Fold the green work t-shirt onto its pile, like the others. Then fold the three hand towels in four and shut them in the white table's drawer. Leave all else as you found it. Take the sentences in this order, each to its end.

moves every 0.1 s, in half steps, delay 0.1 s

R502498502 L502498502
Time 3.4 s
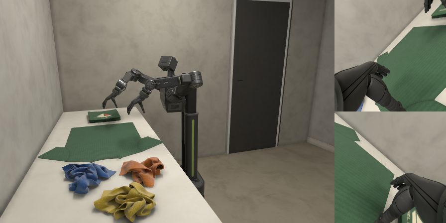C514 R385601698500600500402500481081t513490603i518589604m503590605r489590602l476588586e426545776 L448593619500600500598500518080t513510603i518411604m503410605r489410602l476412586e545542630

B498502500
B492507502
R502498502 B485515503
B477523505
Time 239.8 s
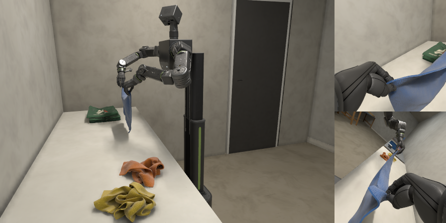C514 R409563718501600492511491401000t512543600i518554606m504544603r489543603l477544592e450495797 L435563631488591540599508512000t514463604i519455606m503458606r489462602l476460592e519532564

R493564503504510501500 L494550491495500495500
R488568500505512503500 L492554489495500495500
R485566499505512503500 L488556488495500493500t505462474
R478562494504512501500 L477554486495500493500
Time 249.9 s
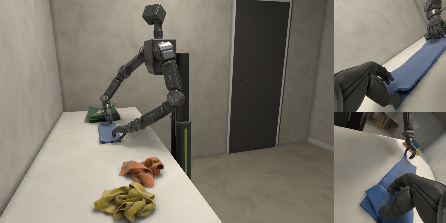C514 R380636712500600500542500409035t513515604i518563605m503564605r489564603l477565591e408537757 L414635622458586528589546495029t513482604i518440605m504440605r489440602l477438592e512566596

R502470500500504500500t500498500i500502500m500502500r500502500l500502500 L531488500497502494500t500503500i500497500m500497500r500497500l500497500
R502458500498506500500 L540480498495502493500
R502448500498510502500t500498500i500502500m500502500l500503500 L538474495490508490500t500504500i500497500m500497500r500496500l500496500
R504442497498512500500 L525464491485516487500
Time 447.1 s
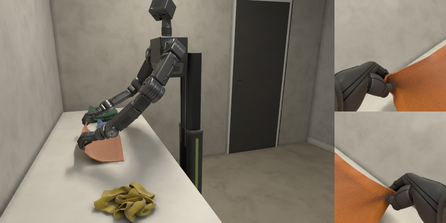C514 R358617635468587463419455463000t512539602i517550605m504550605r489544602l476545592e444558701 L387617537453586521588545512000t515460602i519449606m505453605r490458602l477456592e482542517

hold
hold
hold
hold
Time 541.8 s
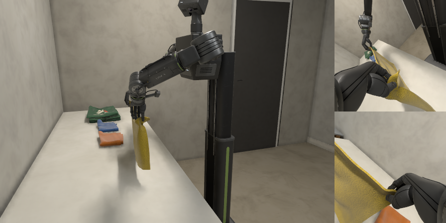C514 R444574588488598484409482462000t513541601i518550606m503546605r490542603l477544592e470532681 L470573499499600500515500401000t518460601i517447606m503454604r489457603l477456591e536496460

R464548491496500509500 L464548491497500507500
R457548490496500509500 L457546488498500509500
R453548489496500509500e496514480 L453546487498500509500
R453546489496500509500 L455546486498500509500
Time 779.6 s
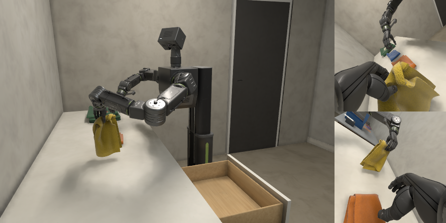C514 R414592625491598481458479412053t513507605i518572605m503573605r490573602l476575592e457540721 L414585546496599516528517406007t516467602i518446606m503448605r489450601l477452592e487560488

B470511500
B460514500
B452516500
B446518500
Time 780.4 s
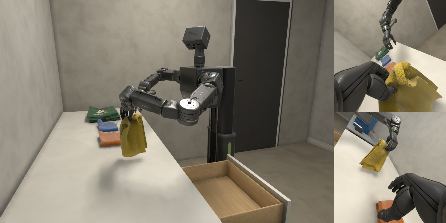C514 R453592623491598481458479412053t513507605i518572605m503573605r490573602l476575592e496540720 L453585545496599516528517406007t516467602i518446606m503448605r489450601l477452592e526561487

B436522500
B440521500
B445519500
B452516500
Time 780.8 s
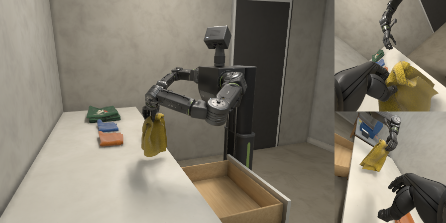C514 R479592622491598481458479412053t513507605i518572605m503573605r490573602l476575592e524540718 L479585544496599516528517406007t516467602i518446606m503448605r489450601l477452592e554561486

B459514500
B468511500
B477508500
B487504500
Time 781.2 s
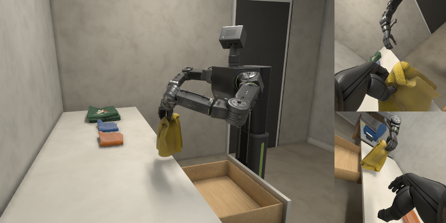C514 R500592621491598481458479412053t513507605i518572605m503573605r490573602l476575592e543540717 L499585543496599516528517406007t516467602i518446606m503448605r489450601l477452592e573561485

hold
hold
hold
hold
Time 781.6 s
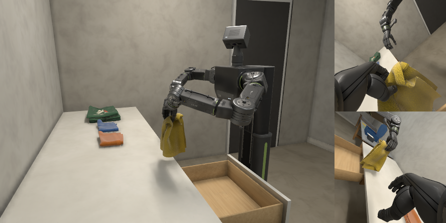C514 R504592621491598481458479412053t513507605i518572605m503573605r490573602l476575592e546540717 L504585543496599516528517406007t516467602i518446606m503448605r489450601l477452592e577561485

hold
hold
hold
hold
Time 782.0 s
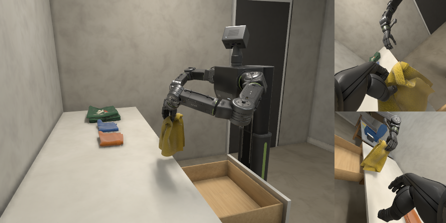C514 R504592622491598481458479412053t513507605i518572605m503573605r490573602l476575592e547540718 L504585543496599516528517406007t516467602i518446606m503448605r489450601l477452592e577561485

hold
hold
hold
hold
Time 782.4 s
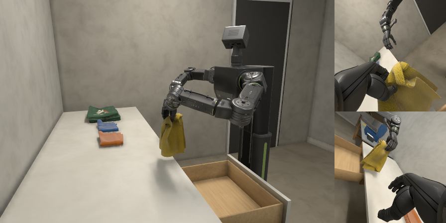C514 R504592622491598481458479412053t513507605i518572605m503573605r490573602l476575592e547540718 L504585543496599516528517406007t516467602i518446606m503448605r489450601l477452592e577561485

hold
hold
hold
hold
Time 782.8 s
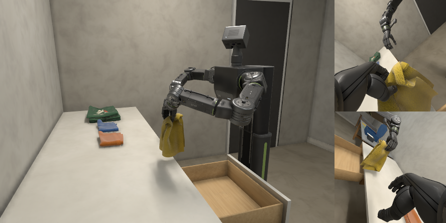C514 R504592622491598481458479412053t513507605i518572605m503573605r490573602l476575592e547540718 L504585543496599516528517406007t516467602i518446606m503447605r489450601l477452592e577561485

hold
hold
hold
hold
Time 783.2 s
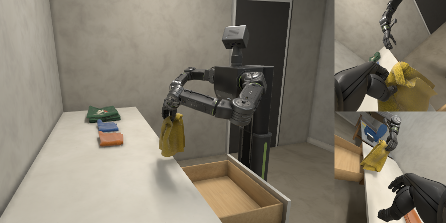C514 R504592622491598481458479412053t513507605i518572605m503573605r490573602l476575592e547540718 L504585543496599516528517406007t516467602i518446606m503447605r489450601l477452592e577561485

hold
hold
hold
hold
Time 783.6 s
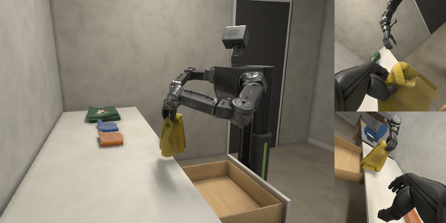C514 R504592622491598481458479412053t513507605i518572605m503573605r490573602l476575592e547540718 L504585543496599516528517406007t516467602i518446606m503447605r489450601l477452592e577561485

hold
hold
hold
hold
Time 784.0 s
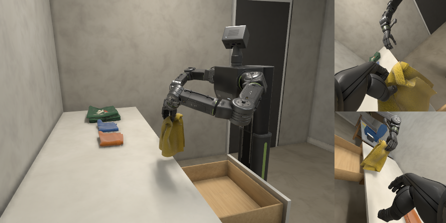C514 R504592622491598481458479412053t513507605i518572605m503573605r490573602l476575592e547540718 L504585543496599516528517406007t516467602i518446606m503447605r489450601l477452592e577561485

hold
hold
hold
hold
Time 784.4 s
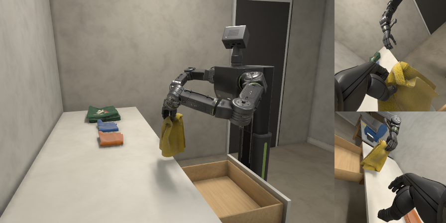C514 R504592622491598481458479412053t513507605i518572605m503573605r490573602l476575592e547540718 L504585543496599516528517406007t516467602i518446606m503447605r489450601l477452592e577561485

hold
hold
hold
hold
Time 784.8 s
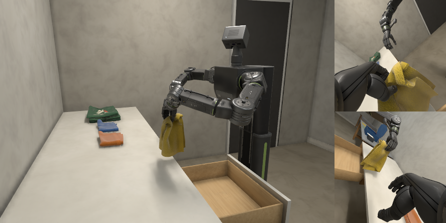C514 R504592622491598481458479412053t513507605i518572605m503573605r490573602l476575592e547540718 L504585543496599516528517406007t516467602i518446606m503447605r489450601l477452592e577561485

hold
hold
hold
hold
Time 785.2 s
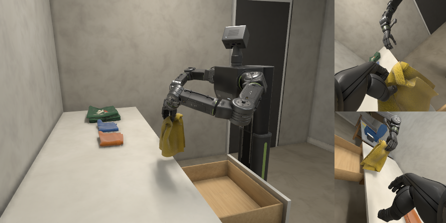C514 R504592622491598481458479412053t513507605i518572605m503573605r490573602l476575592e547540718 L504585543496599516528517406007t516467602i518446606m503447605r489450601l477452592e577561485

hold
L509498496
L519498492
L534498487
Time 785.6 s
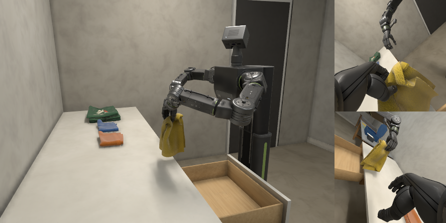C514 R504592622491598481458479412053t513507605i518572605m503573605r490573602l476575592e547540718 L505585543496599516528517406007t516467602i518446606m503447605r489450601l477452592e577561485

L546498483
L555498479
L563500476
L566500475
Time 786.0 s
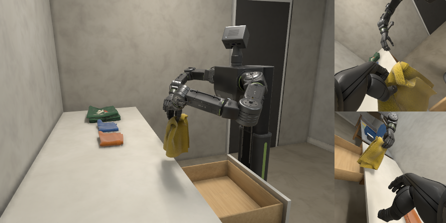C514 R504592622491598481458479412053t513507605i518572605m503573605r490573602l476575592e547540718 L512585540495599516528517406007t516467602i518446606m503447605r489450601l477452592e583560482

L569500477500500502500
L567500479
L566500481
L564506482
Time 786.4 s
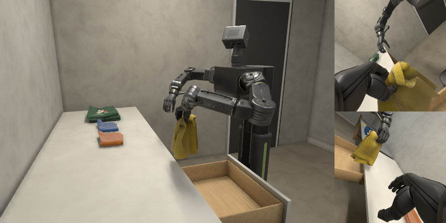C514 R504592621491598481458479412053t513507605i518572605m503573605r490573602l476575592e547540718 L522585536494598516528517406007t516467602i518446606m503447605r489450601l477452592e594559477

L562512484
L561528488
L559542491
L549554492
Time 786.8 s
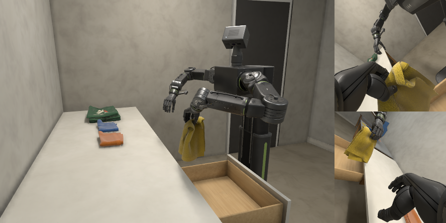C514 R504592621491598481458479412053t513507605i518572605m503573605r490573602l476575592e546540718 L532588533494598516528517406007t516467602i518446606m503447605r489450601l477452592e605556475

L537560493
L523564493
L511566496500500502500
L504568497499500504500
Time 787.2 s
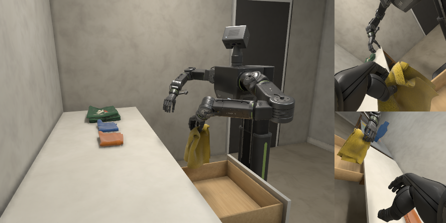C514 R504592621491598481458479412053t513507605i518572605m503573605r490573602l476575592e546540718 L538599532494598517528518406007t516467602i518446606m503447605r489450601l477452592e613556474

L502570498
L502572498e497518505
L502572498498500502500
L499572496499498504500
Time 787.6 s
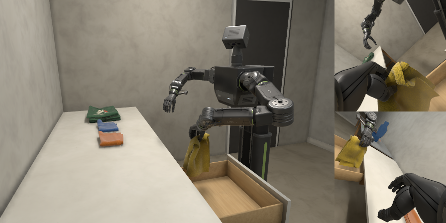C514 R504592621491598481458479412053t513507605i518572605m503573605r490573602l476575592e546540718 L538611531493598516528518406007t516467602i518446606m503447605r489450601l477452592e613559475

L499572496
L498572492499498504500
L496570489
L497568484
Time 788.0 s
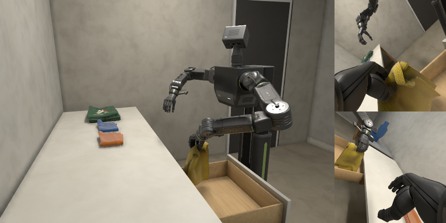C514 R504592621491598481458479412053t513507605i518572605m503573605r490573602l476575592e546540718 L537623530491598516528518406007t516467602i518446606m503447605r489450601l477452592e612563476

L501566482498500502500
L503562475
L506558470498500502500
L509556462
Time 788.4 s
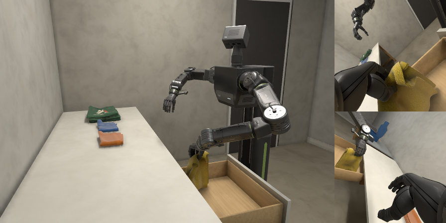C514 R504592621491598481458479412053t513507605i518572605m503573605r490573602l476575592e546540718 L537633528490598516528518406007t516467602i518446606m503447605r489450601l477452592e611568478

L510554455499500504500
L511554453
L511552451
L511554453
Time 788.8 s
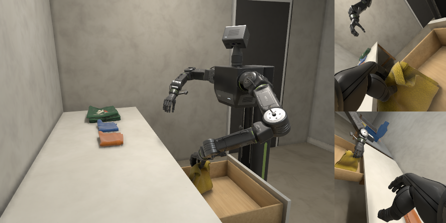C514 R504592621491598481458479412053t513507605i518572605m503573605r490573602l476575592e546540718 L538643520489598515527518406007t516467602i518446606m503447605r489450601l477452592e612571479

L511552453e493516507
L512554455
L509552453
L510552455
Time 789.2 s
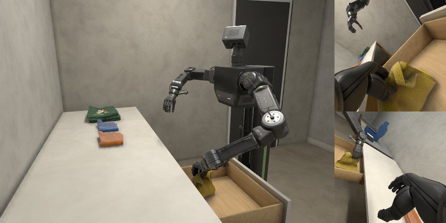C514 R504592621491598481458479412053t513507605i518572605m503573605r490573602l476575592e546540718 L540653512488598515527518406007t516467602i518446606m503447605r489450601l477452592e611574481

L510554457
L510554459498498500500
L511554463
L508550468496500501500
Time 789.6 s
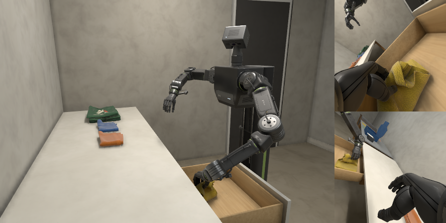C514 R504592621491598481458479412053t513507605i518572605m503573605r490573602l476575592e546540718 L541662504488598515528518406007t516467602i518446606m503447605r489450601l477452592e609579484

L507544474496500499500
L504536481
L504526487
L502516491498500500500
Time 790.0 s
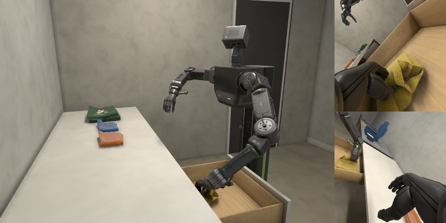C514 R504592621491598481458479412053t513507605i518572605m503573605r490573602l476575592e546540718 L542669500489598514528517405007t516467602i518446606m503447605r489450601l477452592e606584487

hold
hold
hold
L503498495
L504498489502500502500
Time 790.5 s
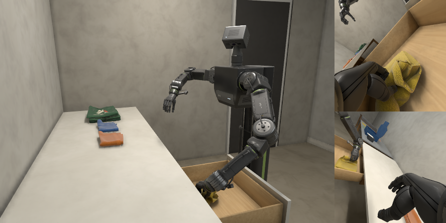C514 R504592621491598481458479412053t513507605i518572605m503573605r490573602l476575592e546540718 L542671499489598513528516405007t516467602i518446606m503447605r489450601l477452592e605585488

L504498481504498501500
L505498475506498501500
L506500468506498501500
L506502466507500503500
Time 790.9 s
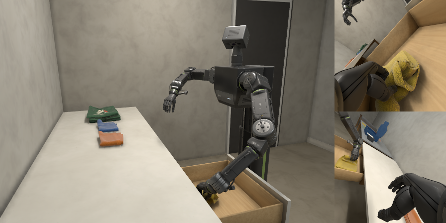C514 R504592621491598481458479412053t513507605i518572605m503573605r490573602l476575592e546540718 L543670496488598516528518406007t516467602i518446606m503447605r489450601l477452592e605585488

L506508468507500503500
L505512473507500503500
L504514481
L506514487504500501500
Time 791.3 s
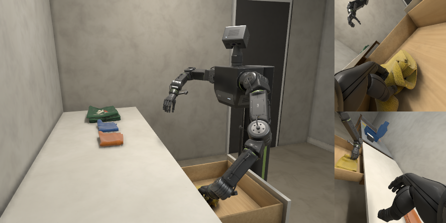C514 R504592621491598481458479412053t513507605i518572605m503573605r490573602l476575592e546540718 L543672491487597519528522407007t516467602i518446606m503447605r489450601l477452592e600587491

hold
hold
hold
L502500500
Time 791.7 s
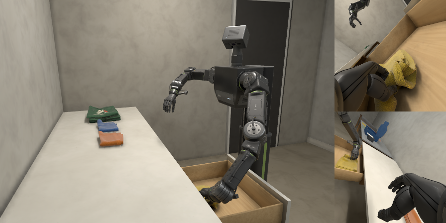C514 R504592621491598481458479412053t513507605i518572605m503573605r490573602l476575592e546540718 L544673489486597521528524407007t516467602i518446606m503447605r489450601l477452592e596589493

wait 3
L500500502498500498500t503469481i498524490
L500500502495500497500t502470482i498523490m501511495
L498500502493500495500t501477488i498518493m501509496r500502500l500499500
L498500502493500495500t498494498i498508498m500503499r500498500l500495500
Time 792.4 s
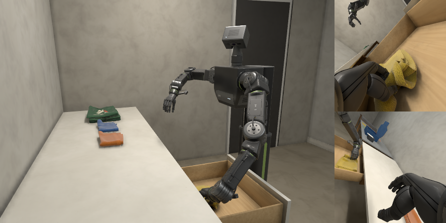C514 R504592621491598481458479412053t513507605i518572605m503573605r490573602l476575592e546540718 L544674490487597520528523407007t516467602i520447606m503447605r489450601l477452592e596589493

L499500504493500493500t496507502i498500500m499499500r500495501l499492500
Lt496508502l500494500
L501502504495500495500t496511501i500496499m500495500r500493500l500493500
L499500506495500497500t496504500i500499499m500498500r500499500l500498500
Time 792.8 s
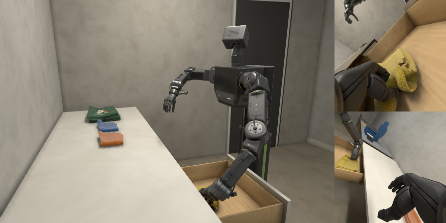C514 R504592621491598481458479412053t513507605i518572605m503573605r490573602l476575592e546540718 L543674490490598516529519406014t515473604i518446606m503446605r489447602l477446592e597588492

L499500506495500497500t497508499i500494499m500492500r500495500l500494500
Lt499504500i500496500m500495500r500498500l500497500
L501500504497500496500t500508499i500490499m501490499r500493500l500492500
L499500504496500499500t501501500i500493500r500496500l500496500
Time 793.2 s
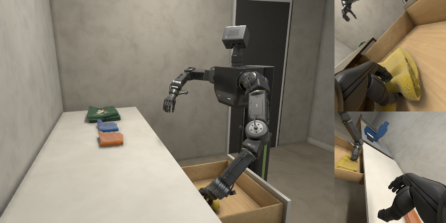C514 R504592621491598481458479412053t513507605i518572605m503573605r490573602l476575592e546540718 L543674490492599514529516406027t511482604i518442605m503442605r489442602l477441592e598587491

L499500506496500499500t501504500i500489500m501490500r500493500l500493500
L499500506496500499500t501502500m500495500
L501500506t501505500i500491500m499496501r500493500l500494500
L499500506497500496500i500498500m499500501r500496500
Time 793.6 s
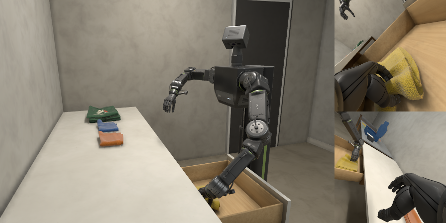C514 R504592621491598481458479412053t513507605i518572605m503573605r490573602l476575592e546540718 L543674491494599512529513405043t512487604i518431605m504431605r489435602l477433592e599587491

L499498506495500497500t500506500i500497500m500497500r500494500l500495500
L499498506t500503500i500500501m500498500r500497500
L500498508496502499500t500506500i500495500m500493500r500494500l500495499
Lt500502500i500497500m500497500r500498500l500499500e497492494
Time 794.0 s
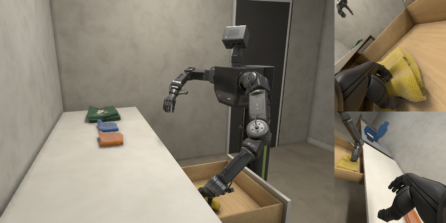C514 R504592621491598481458479412053t513507605i518572605m503573605r490573602l476575592e546540718 L543674492495599509529510405052t512492604i518427605m503429605r489428602l477426592e599587490

L500500508495500497500t500507500i500492500m500494500r500494500l500495498
L499500506t500502500i500496500m500498500r500498500l500498499
L498498509495500497500t500507500i500491499m500493500r500493500l500494497
L500498508t500503500i500495499m500497500r500497500l500496498
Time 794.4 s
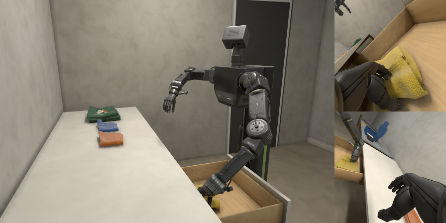C514 R504592621491598481458479412053t513507605i518572605m503573605r490573602l476575592e546540718 L542674493496600508529508405061t512497604i518422605m503424605r489424602l477424591e599585489

L500498508498500498500t500507500i500491499m500491500r500493500l499492497
L500500508498500498500i500496500m500492500
L499500506498500498500i500499501m500492500
Li500503501
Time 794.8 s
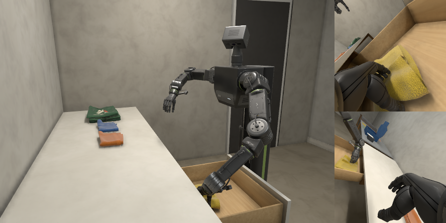C514 R504592621491598481458479412053t513507605i518572605m503573605r490573602l476575592e546540718 L542674494498600506529506405077t512504604i518413604m503416605r489417602l477418589e599585489

hold
hold
Lm500499500
Li500501500m500501500
